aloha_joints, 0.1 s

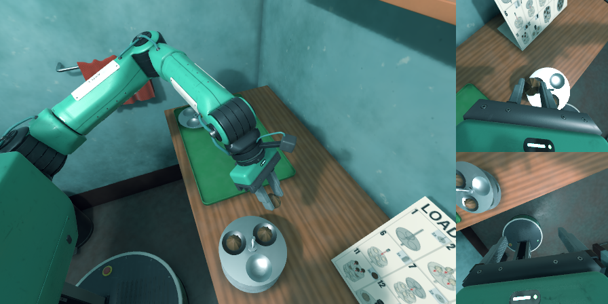R joints 124 51 -96 118 -62 98 -112, 451 -218 302, 0 0 -100, 0 -100 0, 110. L joints 112 34 -100 101 -84 60 23, 642 51 252, 37 -37 -85, -71 -70 0, 33. Torso joints 525. Base. Camera 517 -195 706, 7 66 -74, 99 -16 -4
[1.960, 0.591, -1.749, 1.760, -1.459, 1.040, 0.399, 0.30, 2.164, 0.893, -1.679, 2.060, -1.077, 1.709, -1.960, 1.00, 0.525, 0.000, 0.000, 0.000]

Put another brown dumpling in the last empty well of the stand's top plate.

[1.963, 0.522, -1.716, 1.754, -1.410, 1.037, 0.341, 0.28, 2.164, 0.893, -1.679, 2.060, -1.077, 1.709, -1.960, 1.00, 0.524, 0.000, 0.000, 0.000]
